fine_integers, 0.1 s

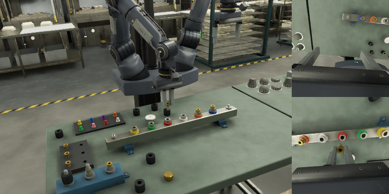R 485 -135 979, -1 -1 -100, -1 -100 1, 19. L 395 207 1185, 0 0 -100, 0 -100 0, 110. Base. Camera 1341 -522 1437, -86 29 -41, 35 93 -7
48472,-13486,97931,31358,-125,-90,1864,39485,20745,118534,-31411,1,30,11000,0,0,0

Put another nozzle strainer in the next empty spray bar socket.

49153,-9531,97798,31383,-116,-63,1068,39481,20747,118532,-31416,1,17,11000,1,3,1
